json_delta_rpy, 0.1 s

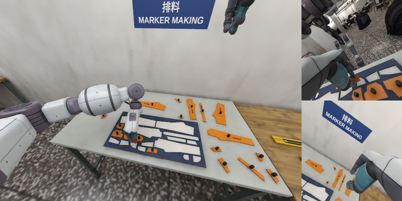R 679 -158 580, 0 0 -100, 100 0 0, 13, tips 21 34 153, 23 82 155, 8 54 93. L 507 173 85, -7 -4 -100, 98 18 -8, 1, tips 21 -42 153, 24 -71 155, 9 -56 81. Base. Camera 219 17 604, 76 16 -63, 20 -98 0

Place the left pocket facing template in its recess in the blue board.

{"left": {"position": {"x": -0.8, "y": 0.4, "z": -9.8}, "rotation": {"roll": 0.0, "pitch": -0.2, "yaw": -0.5}, "grip": 0.00}}
